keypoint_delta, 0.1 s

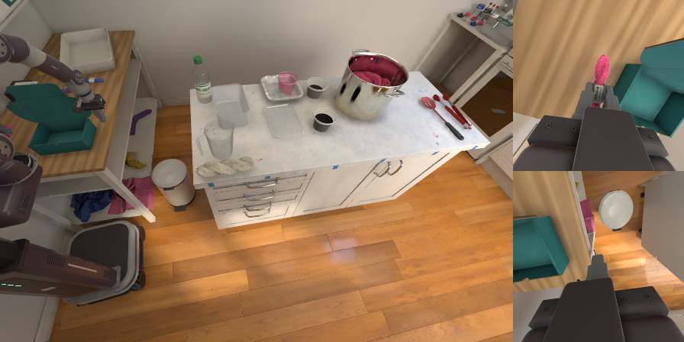R -710 766 772, 0 100 0, 98 0 20, 0. L -1129 786 684, -1 95 32, 88 -14 45, 23. Base. Camera 907, 4 84 54, 100 -4 0

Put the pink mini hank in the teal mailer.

R500501501 L563498518502501494524503495
